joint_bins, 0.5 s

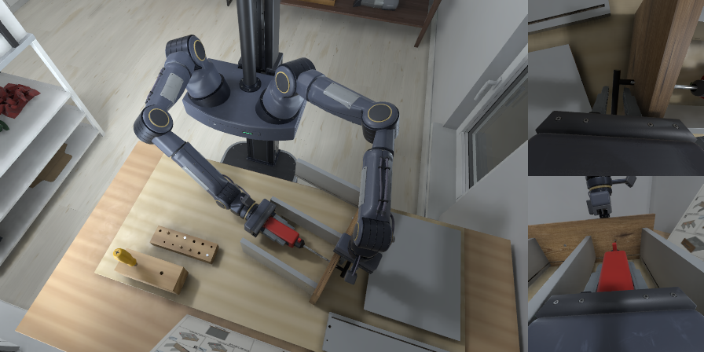R joints -10 91 31 70 107 29 0, 529 313 78, 27 96 -11, 96 -27 1, 42. L joints 53 62 63 54 -70 82 -21, 560 510 85, 4 -2 -100, -27 -96 1, 26. Torso joints 559. Base. Camera 854 364 988, -48 -17 -86, -31 95 -2

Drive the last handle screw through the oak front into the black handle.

128 128 128 128 128 128 128 74 107 126 120 106 127 145 127 53 128 128 128 128
